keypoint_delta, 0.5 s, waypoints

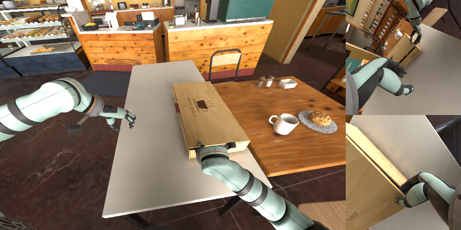R 90 489 310, -14 29 95, 1 96 -29, 13, tips 12 27 105, 18 53 106, 3 52 105. L -198 359 317, -5 99 11, -95 -1 -33, 33, tips 13 -18 105, 18 -63 105, 3 -63 105. Base. Head 17 36. Camera 1347, -3 69 72, 100 4 0

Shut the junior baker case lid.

R500502498501496501501505498t500500500i500500500m500501500 L500500500496500498505500501t500500500i500500500m500500500
